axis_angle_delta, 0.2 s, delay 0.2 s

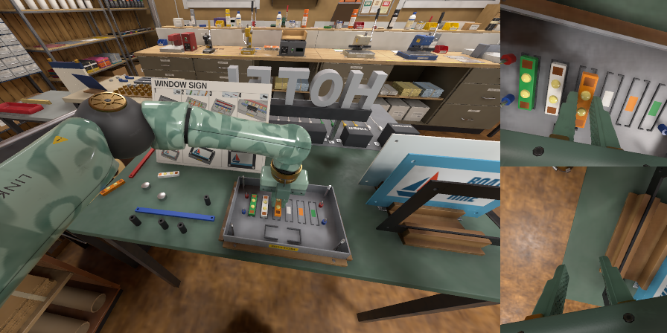R 277 -500 142, 1 0 -100, 93 36 0, 40. L 457 -82 37, 0 0 -100, -15 -99 0, 17. Base. Head 0 44. Camera 182 0 447, 72 0 -69, 0 -100 0

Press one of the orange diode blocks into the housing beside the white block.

right position: 0.0 0.0 0.0
left position: 0.0 0.2 -1.1; rotation: 0.02 -1.00 -0.03 0.5; gripper: 0.0
base: 0.0 0.0 0.0
